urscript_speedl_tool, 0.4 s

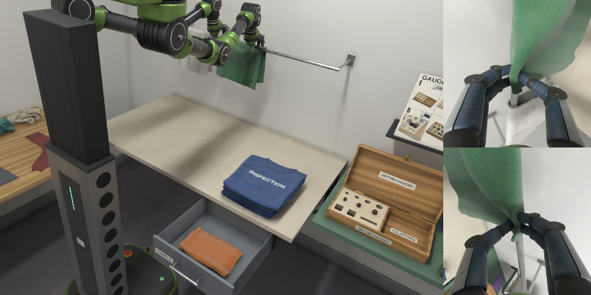R 236 479 1762, 46 59 67, 34 -81 48, 4, tips 0 -13 143, 12 8 145, -12 9 146. L 53 480 1891, 46 59 67, -34 81 -49, 6, tips 0 10 143, 12 -13 145, -12 -12 145. Base. Camera 1854, 4 53 84, 100 -8 0

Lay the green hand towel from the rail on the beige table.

speedl(in_tool([0.002, 0.000, -0.008, 0.00, 0.00, 0.00]), a=5) # right
rq_move(255) # right
set_thumb([0.000, 0.000, 0.000]) # right
set_index([0.000, 0.000, 0.000]) # right
set_middle([0.000, 0.000, 0.000]) # right
speedl(in_tool([0.000, -0.001, -0.007, 0.00, 0.00, 0.00]), a=5) # left
rq_move(254) # left
set_thumb([0.000, 0.000, 0.000]) # left
set_index([0.000, 0.000, 0.000]) # left
set_middle([0.000, 0.000, 0.000]) # left
set_base([0.000, 0.000, 0.000])
